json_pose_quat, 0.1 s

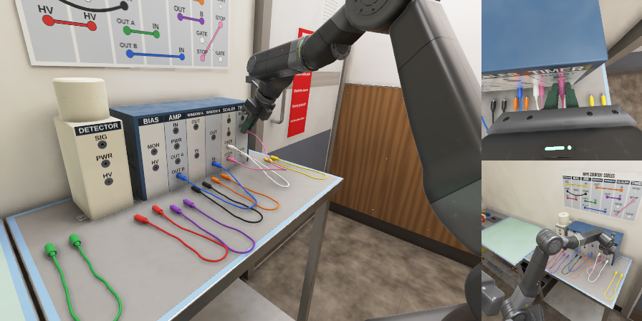R 273 -694 138, 32 -41 -85, -79 -62 0, 13. Base. Camera 449 134 345, -18 -92 -36, -98 18 3
{"arm": {"position": [0.273, -0.694, 0.138], "rotation": [0.116, 0.865, -0.423, 0.243], "gripper": 0.013}, "base": [0.000, 0.000, 0.000]}

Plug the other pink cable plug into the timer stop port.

{"arm": {"position": [0.273, -0.692, 0.137], "rotation": [0.115, 0.867, -0.423, 0.239], "gripper": 0.028}}
